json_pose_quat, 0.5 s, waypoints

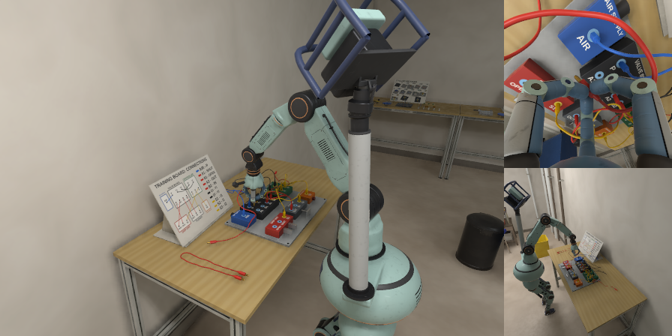R 472 -123 952, 7 -15 -99, 44 -88 17, 6, tips 0 -8 129, 12 4 133, -12 5 132. Base. Camera -208 976 1661, 49 -78 -39, -85 -53 0
{"arm": {"position": [0.472, -0.123, 0.952], "rotation": [0.083, 0.970, 0.226, 0.015], "gripper": 0.006, "thumb": [0.000, -0.008, 0.129], "index": [0.012, 0.004, 0.133], "middle": [-0.012, 0.005, 0.132]}, "base": [0.000, 0.000, 0.000]}

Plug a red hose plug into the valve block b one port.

{"arm": {"position": [0.479, -0.174, 0.947], "rotation": [0.224, 0.948, 0.220, 0.045], "gripper": 0.000, "thumb": [0.000, -0.010, 0.132], "index": [0.007, 0.004, 0.130], "middle": [-0.007, 0.004, 0.130]}}
